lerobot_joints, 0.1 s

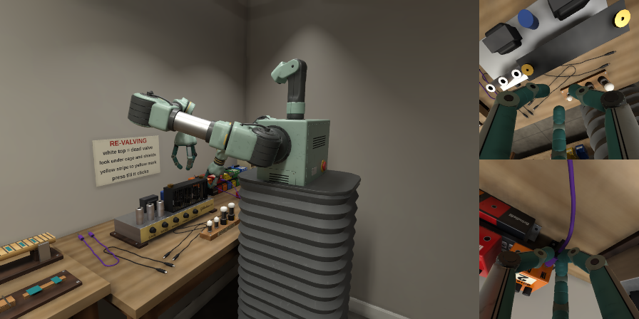R joints 100 34 -121 104 -133 66 153, 583 -187 86, 41 0 -91, 1 100 0, 4, tips 0 -16 144, 6 3 145, -3 6 144. L joints 110 32 -95 107 -108 110 -49, 454 123 265, 0 0 -100, 4 -100 0, 31, tips 0 24 147, 20 -12 146, -20 -12 146. Torso joints 422. Base. Camera -317 886 482, 54 -82 -17, -84 -55 1
{"right_j1.pos": 100.2, "right_j2.pos": 34.4, "right_j3.pos": -121.4, "right_j4.pos": 103.8, "right_j5.pos": -133.0, "right_j6.pos": 66.1, "right_j7.pos": 152.8, "right_grip.pos": 2, "right_thumb_x.pos": 0.0, "right_thumb_y.pos": -16.2, "right_thumb_z.pos": 143.9, "right_index_x.pos": 5.6, "right_index_y.pos": 2.8, "right_index_z.pos": 144.6, "right_middle_x.pos": -3.3, "right_middle_y.pos": 6.0, "right_middle_z.pos": 143.7, "left_j1.pos": 109.8, "left_j2.pos": 31.7, "left_j3.pos": -95.3, "left_j4.pos": 107.2, "left_j5.pos": -107.9, "left_j6.pos": 109.7, "left_j7.pos": -48.6, "left_grip.pos": 22, "left_thumb_x.pos": 0.0, "left_thumb_y.pos": 23.8, "left_thumb_z.pos": 146.8, "left_index_x.pos": 20.2, "left_index_y.pos": -11.7, "left_index_z.pos": 146.5, "left_middle_x.pos": -20.2, "left_middle_y.pos": -11.7, "left_middle_z.pos": 146.5, "t1.pos": 421.7, "forward.pos": 0.0, "left.pos": 0.0, "turn_left.pos": 0.0}

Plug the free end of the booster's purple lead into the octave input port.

{"right_j1.pos": 99.8, "right_j2.pos": 33.5, "right_j3.pos": -120.8, "right_j4.pos": 100.7, "right_j5.pos": -131.3, "right_j6.pos": 65.3, "right_j7.pos": 150.6, "right_grip.pos": 22, "right_thumb_x.pos": 0.0, "right_thumb_y.pos": 9.8, "right_thumb_z.pos": 127.9, "right_index_x.pos": -27.4, "right_index_y.pos": -15.7, "right_index_z.pos": 112.1, "right_middle_x.pos": 25.2, "right_middle_y.pos": -14.5, "right_middle_z.pos": 113.7, "left_j1.pos": 109.7, "left_j2.pos": 31.6, "left_j3.pos": -95.4, "left_j4.pos": 106.9, "left_j5.pos": -107.9, "left_j6.pos": 109.7, "left_j7.pos": -48.8, "left_grip.pos": 22, "left_thumb_x.pos": 0.0, "left_thumb_y.pos": 23.9, "left_thumb_z.pos": 147.0, "left_index_x.pos": 20.5, "left_index_y.pos": -11.9, "left_index_z.pos": 146.6, "left_middle_x.pos": -20.5, "left_middle_y.pos": -11.8, "left_middle_z.pos": 146.6, "t1.pos": 421.7, "forward.pos": 0.1, "left.pos": 0.0, "turn_left.pos": 0.0}
